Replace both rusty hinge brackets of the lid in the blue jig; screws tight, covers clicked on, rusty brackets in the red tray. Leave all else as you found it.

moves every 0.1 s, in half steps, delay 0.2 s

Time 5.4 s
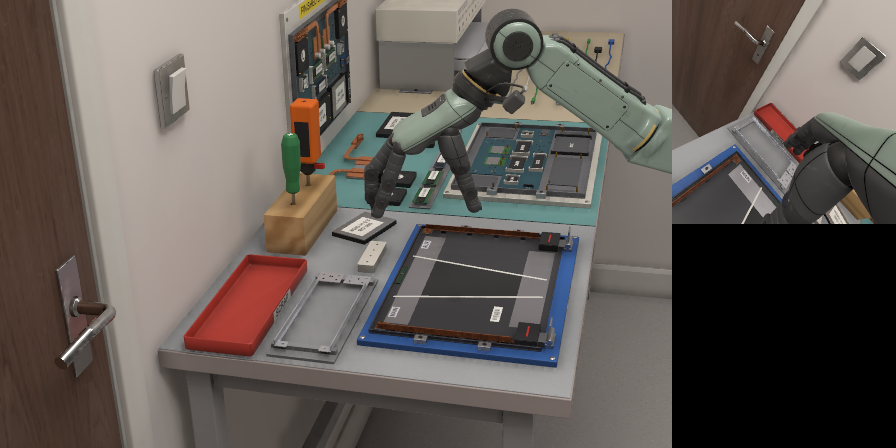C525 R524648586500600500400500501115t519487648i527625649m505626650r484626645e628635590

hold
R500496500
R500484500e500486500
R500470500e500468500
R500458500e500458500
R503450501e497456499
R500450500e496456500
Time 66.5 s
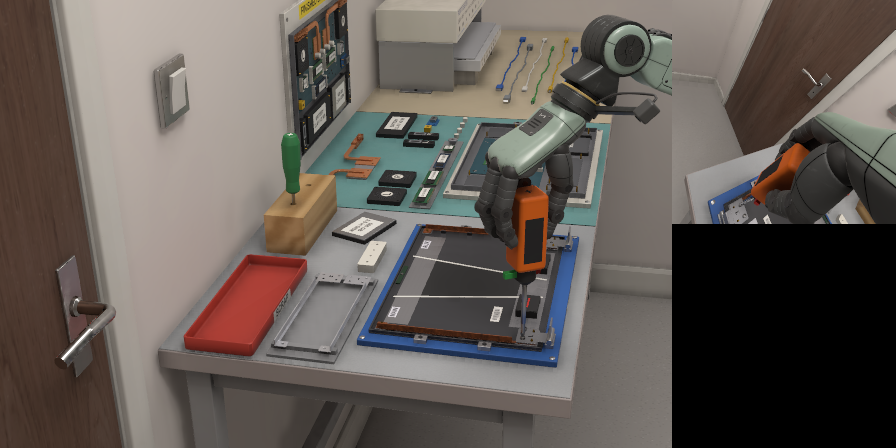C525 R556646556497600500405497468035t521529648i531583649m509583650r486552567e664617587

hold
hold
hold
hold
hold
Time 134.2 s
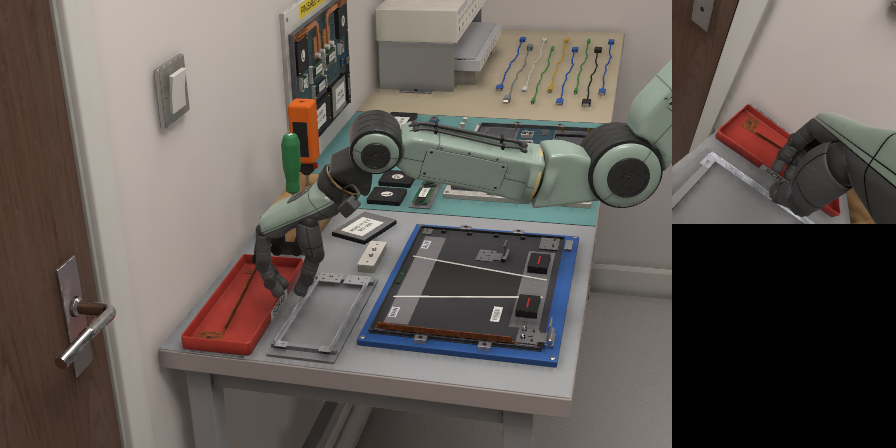C525 R475679584496600501404496527012t520540648i531572650m508572650r487549580e593636583

R502506500
hold
hold
R498502500
R498506500
R498510502
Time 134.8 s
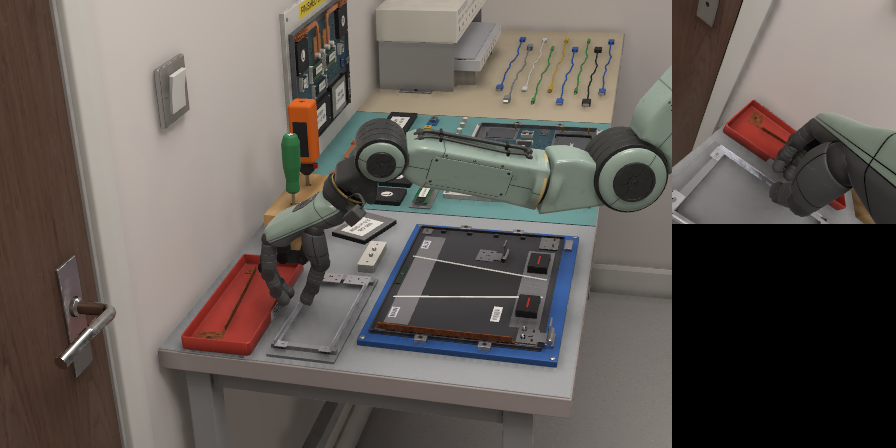C525 R476681584497600501404497527012t520540648i531572650m508572650r487549580e593637583

R498512502500502502500
R500512500
R500512500
R500508500
R500504500
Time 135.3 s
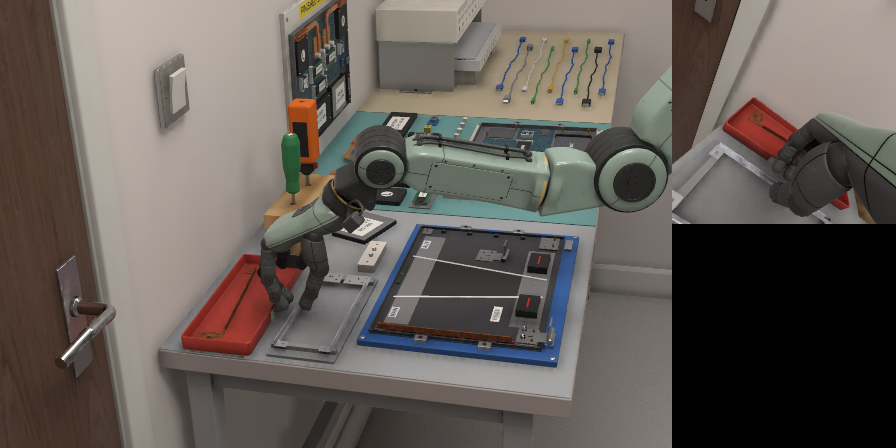C525 R476684584496600501404496528012t520540648i531572650m508572650r487549580e594637583

hold
Rt500501500i500498500m500499500
Rt500504500i500495500m500495500
Ri500495500
Rt500504500i500495500m500495500
Rt499504500i500494500m500495500
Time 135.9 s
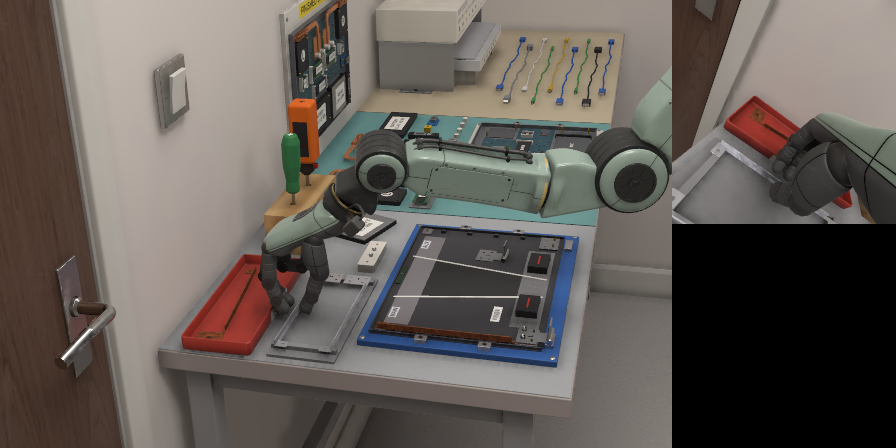C525 R476685584496600501404496528008t520542649i531569650m508569650r487549580e594637583

Rt499504500i500495500m500495500
Rt500504500
Rt500503499i499498499m500499499
Rt501507497i499497498m500498498r500500497
Rt501511496i498495498m500496497r500500496
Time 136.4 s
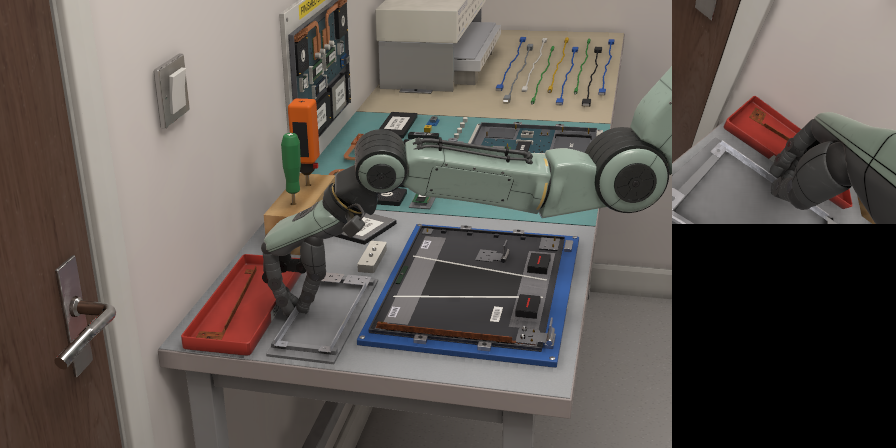C525 R476685584496600501404496528000t519546649i531563651m508564650r487549580e594637583

hold
Ri499494498m499495498r500500497
Rr500500497
Rr500500497
R500492500t501510497r500501497e498492498
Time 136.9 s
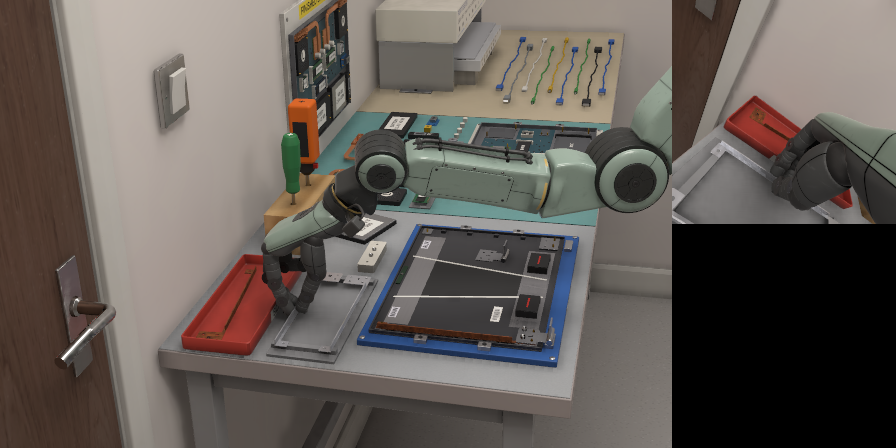C525 R476685584496600501404496528000t519547648i531563650m508564650r487549574e594637583

R500480500r500501497e498480498
R500466500e498466498
R500456500r500501497e498458500
R500448500e498454498
R500446500e498454498
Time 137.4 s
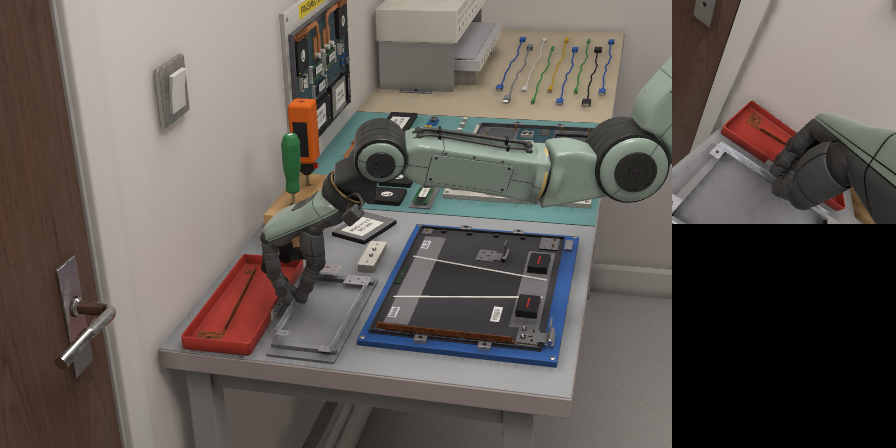C525 R476678584496600501404496528000t519547648i531563650m508564650r487550570e594631583

R500450500r500501498e498456498
R500458500e498458500
R500460500e498458500
R500460500e498458500
R500460500e498458500
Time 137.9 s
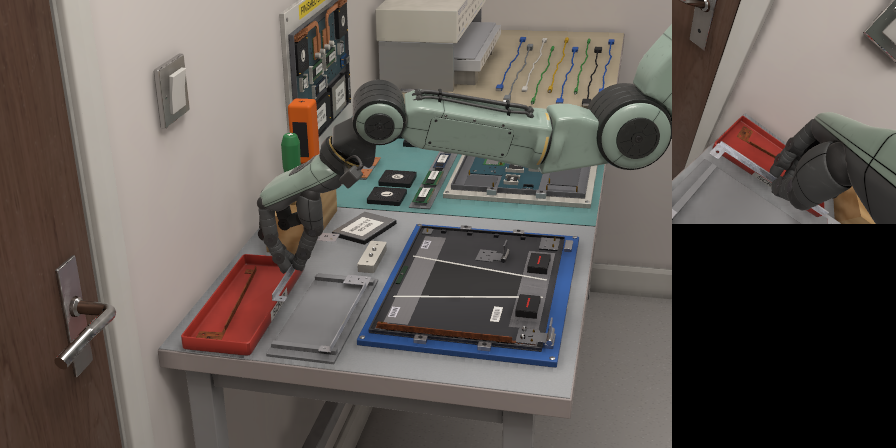C525 R476665584496600501404496528000t519547648i531563650m508564650r487551567e594619583

R500460500e500458500
R500456500e500458500
R502458500e500458500
R502460500e500456500
R500468500e500456500
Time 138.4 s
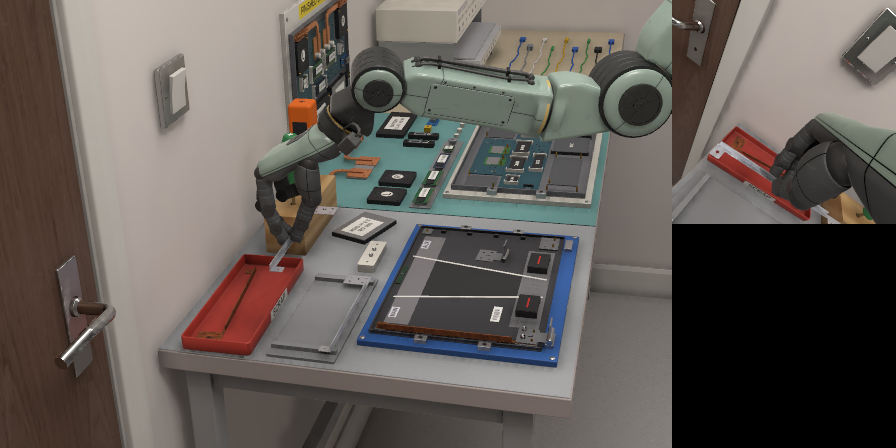C525 R476654584496600501404496528000t519547648i531563650m508564650r487551567e594607583

R500478500e498466500
R500490500
hold
hold
hold
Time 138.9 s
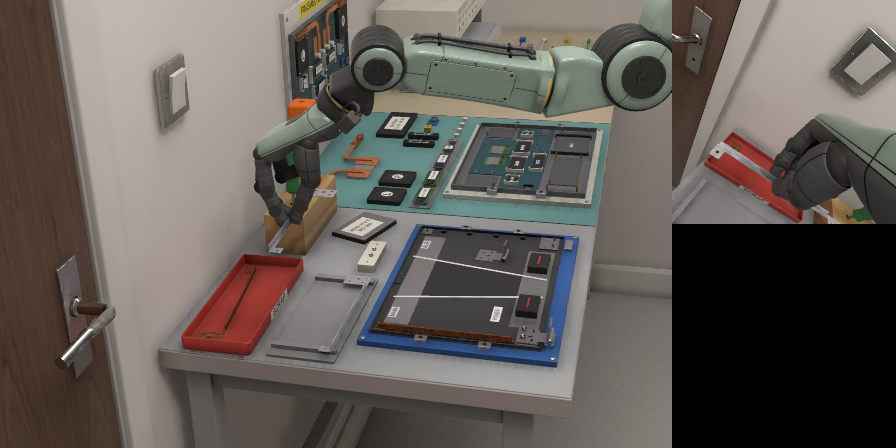C525 R476649584496600501404496528000t519547648i531563650m508564650r487551567e594600583

hold
R507500507502504500500
R516504514502510500500
R530508524500518500500
R543512532500526500500
R553516540500532500500
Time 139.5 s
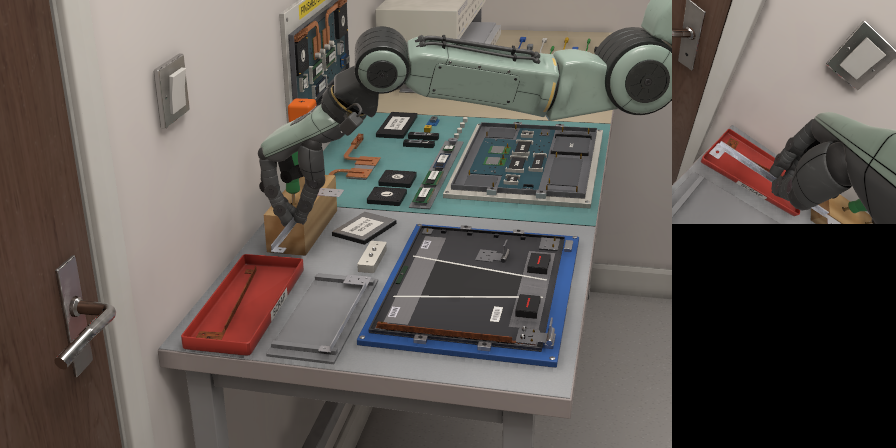C525 R479650587496600502406496535000t519547648i531563650m508564650r487551567e597603583

R558518546500534498500
R560518547502536498500
R560518547502536500500
R560518545502536500500
R560518547500536498500
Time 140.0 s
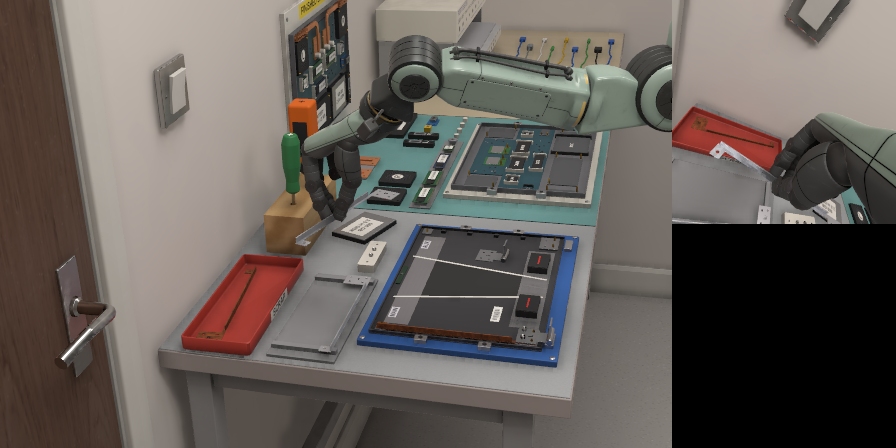C525 R495654599496600503422496563000t519547648i531563650m508564650r487551567e608610584

R560518547500536498500t502511496
R560520547502536498500
R560520545502536498500
R560520547502536498500
R560518547502536500500
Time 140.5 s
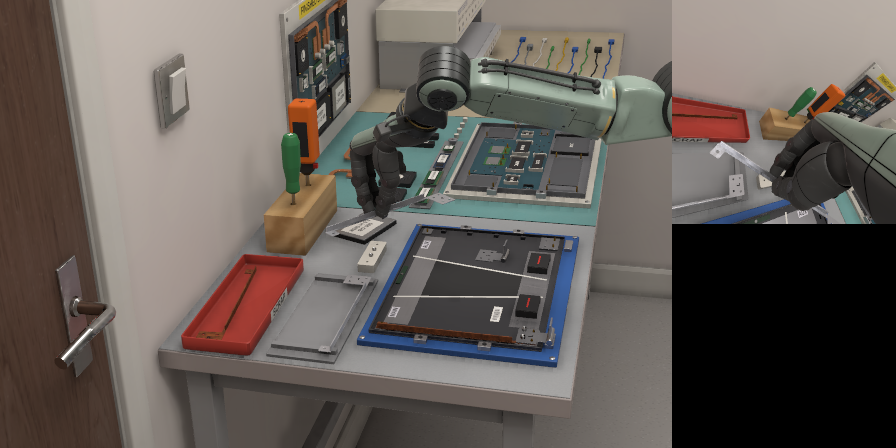C525 R511660612498600503448496585000t520547648i531563650m508564650r487551567e618614586

R560518545500536500500
R560518547500536498500
R560518547502536498500
R558518546502536498500
R560520545500536498500
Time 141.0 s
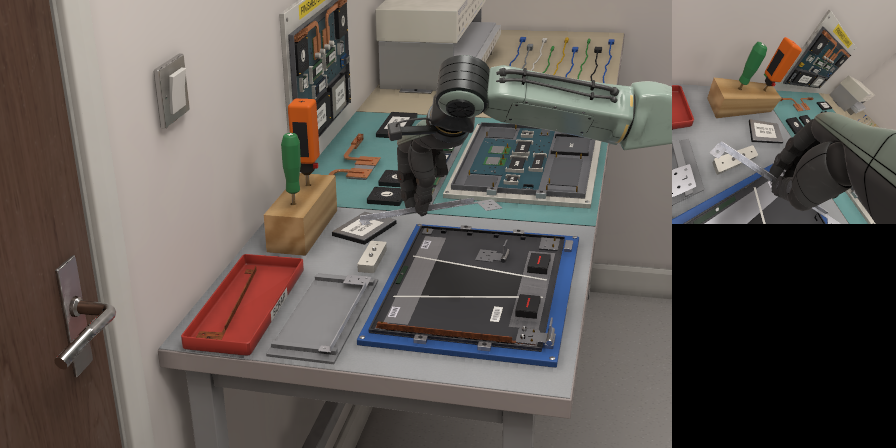C525 R528665625499600504479496598000t520547648i531563650m508564650r487551567e624616587

R560518547500536498500
R560518547502536500500
R558518546502536500500
R555520542502534498500
R544522536500528498500
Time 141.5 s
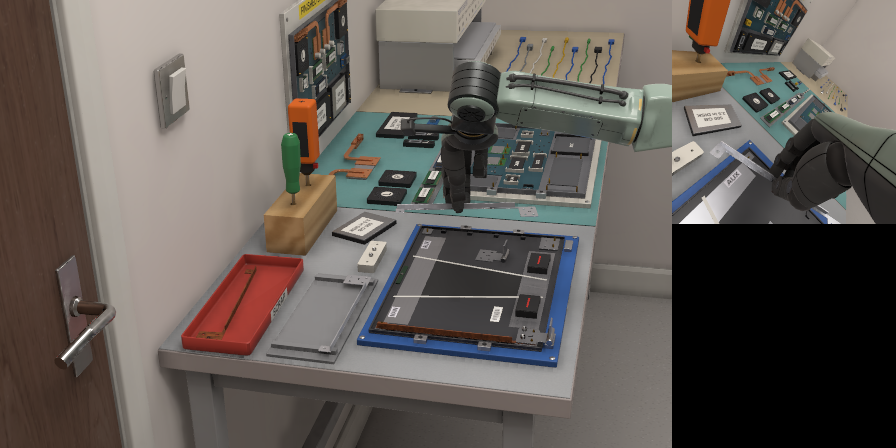C525 R545670638500600504514496599000t520547648i531563650m508564650r487551567e629618590

R533526527500522498500
R519528515502514500500
R509530507
R505526503
R502520502
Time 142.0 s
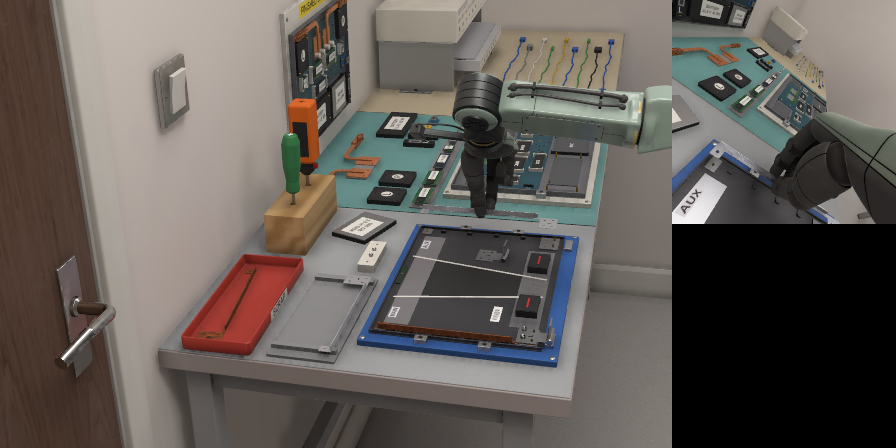C525 R552677644502600504531495595000t520547648i531563650m508564650r487551567e630618591

R500512500
hold
hold
hold
R499502496504500497500
R499504494509500494500
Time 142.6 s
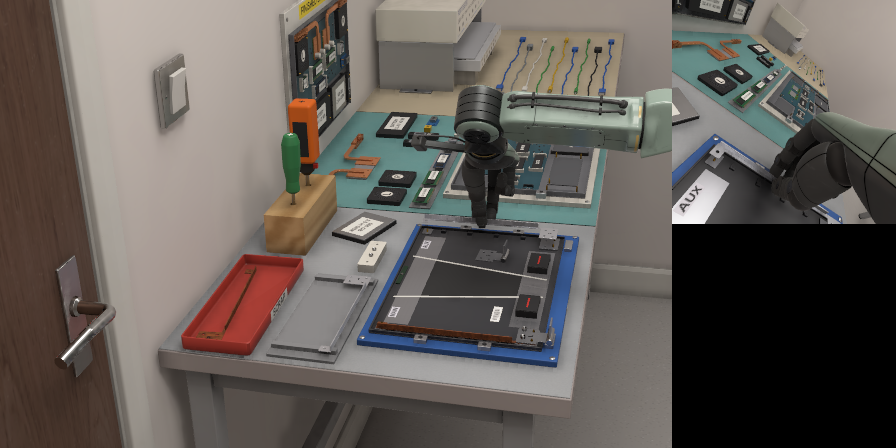C525 R553680644502600505531495595000t520547648i531563650m508564650r487551567e630618591

R499506492513500494500
R499506492514500496500
R501508496510500496500
R502508500
R500508500
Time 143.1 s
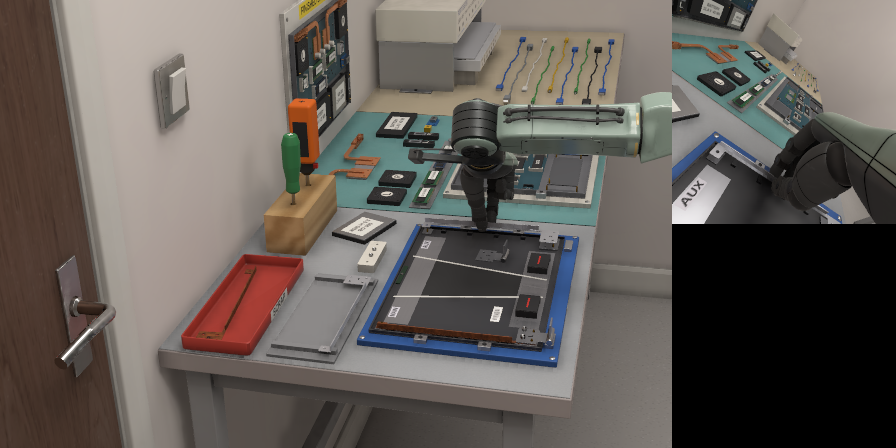C525 R553682643506599514530485594000t520547648i531563650m508564650r487551567e628617590

R500506500
hold
hold
hold
R500496500
R500492500
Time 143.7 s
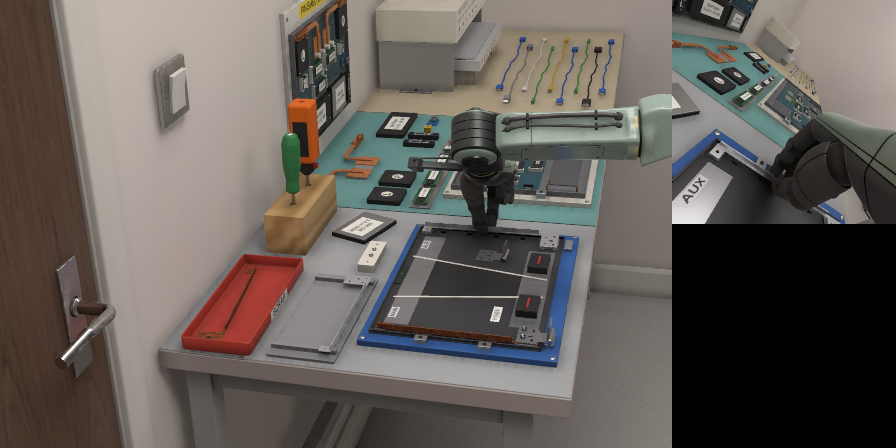C525 R553683643506599515530484594000t520547648i531563650m508564650r487551567e627617590

R500490500
R500492500
R500494500
hold
hold
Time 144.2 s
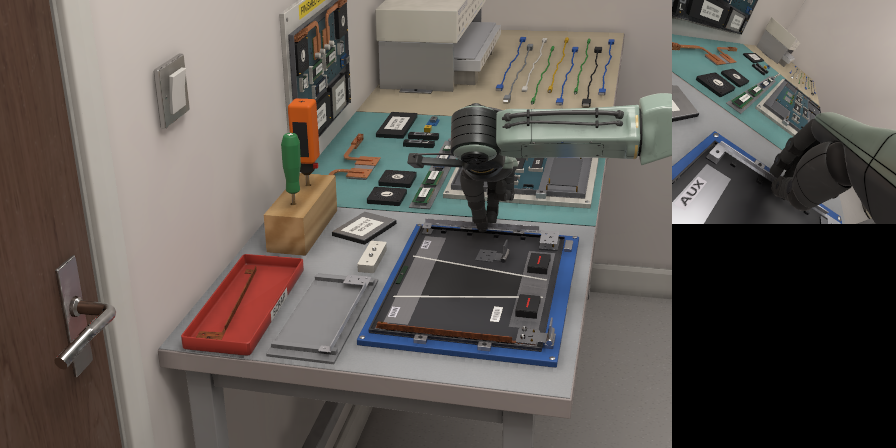C525 R553681643506599515530484594000t520547648i531563650m508564650r487551567e628617590

hold
R500504500
R500506500500500502500
R500506500
R502506500
R502506500
